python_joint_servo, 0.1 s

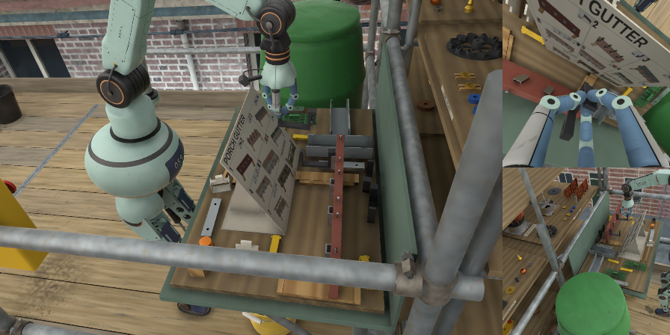R joints 11 17 94 1 65 -100, 475 -89 320, -3 1 -100, 3 100 1, 4, tips 0 -8 145, 9 5 146, -10 5 146. Torso joints 310. Base. Camera 619 -947 879, -21 73 -65, 98 18 -11
arm.servo_j([0.190, 0.299, 1.646, 0.022, 1.140, -1.742])
arm.gripper.move(0.004)
arm.move_thumb(0.000, -0.008, 0.145)
arm.move_index(0.009, 0.005, 0.146)
arm.move_middle(-0.010, 0.005, 0.146)
torso.move(0.310)
base.move(0.000, 0.000, 0.000)

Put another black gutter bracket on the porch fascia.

arm.servo_j([0.254, 0.417, 1.582, 0.020, 1.085, -1.815])
arm.gripper.move(0.000)
arm.move_thumb(0.000, 0.002, 0.140)
arm.move_index(-0.007, -0.002, 0.136)
arm.move_middle(0.008, -0.002, 0.135)
